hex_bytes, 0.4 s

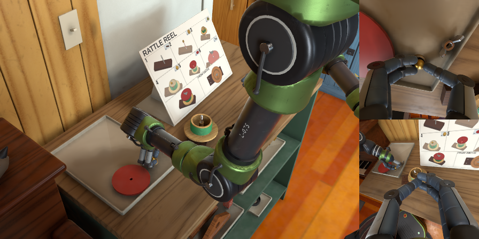R 218 705 963, -80 57 19, 31 13 94, 0, tips 0 -3 145, 12 5 147, -12 5 146. L -83 930 835, 0 100 0, 46 0 89, 10, tips 0 16 129, 12 -12 131, -12 -9 130. Base. Camera 941, 0 67 75, 100 0 0

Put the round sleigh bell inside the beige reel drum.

800800800800800800FFF8008008008008008008008008007FB800723800800800FFF8008008008008017F3800800800800800800
